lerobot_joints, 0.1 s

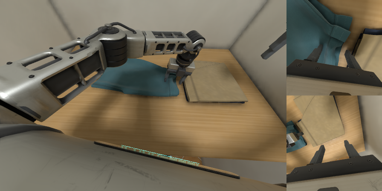R joints 122 60 -108 91 -74 99 31, 449 -346 232, 0 0 -100, -1 -100 0, 63. L joints 82 -10 -95 51 -96 87 -115, 486 -75 16, -1 8 -100, 6 -99 -8, 72. Torso joints 353. Base. Head 12 57. Camera 108 14 412, 53 11 -84, 20 -98 0
{"right_j1.pos": 121.6, "right_j2.pos": 60.1, "right_j3.pos": -108.0, "right_j4.pos": 91.2, "right_j5.pos": -74.5, "right_j6.pos": 99.2, "right_j7.pos": 30.6, "right_grip.pos": 57, "left_j1.pos": 82.0, "left_j2.pos": -10.2, "left_j3.pos": -95.3, "left_j4.pos": 51.0, "left_j5.pos": -95.5, "left_j6.pos": 86.6, "left_j7.pos": -114.7, "left_grip.pos": 66, "t1.pos": 353.1, "forward.pos": 0.0, "left.pos": 0.0, "turn_left.pos": 0.0, "pan.pos": 11.6, "tilt.pos": 57.2}

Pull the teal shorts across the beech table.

{"right_j1.pos": 121.6, "right_j2.pos": 60.1, "right_j3.pos": -108.1, "right_j4.pos": 91.2, "right_j5.pos": -74.5, "right_j6.pos": 99.2, "right_j7.pos": 30.5, "right_grip.pos": 57, "left_j1.pos": 81.9, "left_j2.pos": -10.4, "left_j3.pos": -95.3, "left_j4.pos": 50.7, "left_j5.pos": -95.6, "left_j6.pos": 86.6, "left_j7.pos": -114.8, "left_grip.pos": 66, "t1.pos": 353.0, "forward.pos": 0.0, "left.pos": 0.1, "turn_left.pos": 0.0, "pan.pos": 11.7, "tilt.pos": 57.2}
